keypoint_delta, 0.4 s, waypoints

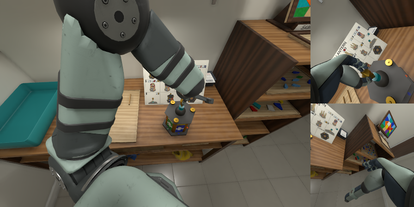R 402 262 82, 0 100 1, 55 -1 84, 81, tips 13 -10 103, 18 89 104, 3 90 105, -11 90 102. L 136 435 350, 2 100 -2, -20 -2 -98, 21, tips 12 -21 104, 21 -53 106, 5 -55 105, -8 -36 47. Base. Head 33 53. Camera 684, 0 80 60, 100 0 0

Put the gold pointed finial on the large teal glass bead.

R500500500501500499501500499 L500505500503501514498501485t502485496i498510497m500505498r500500500 B500500500
